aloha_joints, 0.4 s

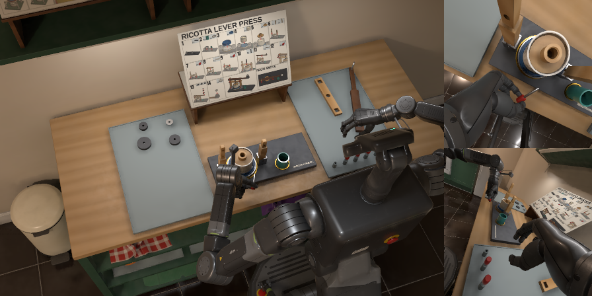R joints 51 79 -75 112 135 -35 -68, 356 -228 152, 2 38 -93, 42 84 35, 37, tips 15 21 125, 24 72 125, 6 72 125, -10 40 66, -22 39 59. L joints 3 39 -15 120 53 -92 95, 320 180 68, -21 -76 -61, -44 -48 76, 4, tips 16 -33 124, 16 -59 125, 6 -45 63, -10 -43 56, -22 -42 51. Torso joints 368. Base. Camera -404 583 1708, 48 -19 -86, -35 -94 1
[0.048, 0.674, -0.264, 2.093, 0.920, -1.604, 1.656, 0.04, 0.016, -0.033, 0.124, 0.016, -0.059, 0.125, 0.006, -0.045, 0.063, -0.010, -0.043, 0.056, -0.022, -0.042, 0.051, 0.882, 1.372, -1.309, 1.947, 2.358, -0.618, -1.191, 0.38, 0.015, 0.021, 0.125, 0.024, 0.072, 0.125, 0.006, 0.072, 0.125, -0.010, 0.040, 0.066, -0.022, 0.039, 0.059, 0.368, 0.000, 0.000, 0.000]

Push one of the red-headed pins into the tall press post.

[-0.014, 0.711, -0.104, 1.975, 1.062, -1.646, 1.772, 0.00, 0.017, -0.044, 0.121, 0.018, -0.048, 0.121, 0.006, -0.045, 0.063, -0.010, -0.043, 0.056, -0.021, -0.042, 0.051, 0.883, 1.372, -1.309, 1.947, 2.357, -0.618, -1.191, 0.39, 0.015, 0.021, 0.125, 0.024, 0.072, 0.125, 0.006, 0.072, 0.125, -0.010, 0.040, 0.066, -0.022, 0.039, 0.059, 0.368, 0.000, 0.000, 0.000]
